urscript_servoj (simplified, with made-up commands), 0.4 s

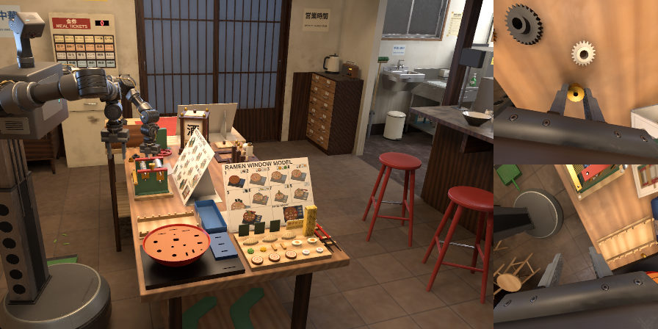R joints 107 17 -110 120 -69 7 102, 430 -120 282, -1 1 -100, 100 0 -1, 49. L joints 74 47 -116 85 -51 -8 23, 478 409 27, 0 0 -100, 97 -25 0, 29. Torso joints 865. Base. Camera 886 -1792 941, 7 92 -38, 100 -5 4
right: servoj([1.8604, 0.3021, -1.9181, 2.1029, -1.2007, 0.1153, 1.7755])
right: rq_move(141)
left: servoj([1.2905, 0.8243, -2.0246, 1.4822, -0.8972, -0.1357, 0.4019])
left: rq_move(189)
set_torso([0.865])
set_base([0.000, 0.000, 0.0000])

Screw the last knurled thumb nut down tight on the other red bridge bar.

right: servoj([1.8603, 0.3031, -1.9183, 2.1033, -1.2004, 0.1150, 1.7749])
left: servoj([1.3681, 0.8490, -1.9648, 1.6036, -1.0268, -0.1526, 0.6165])
left: rq_move(254)
set_base([0.000, 0.000, -0.0002])
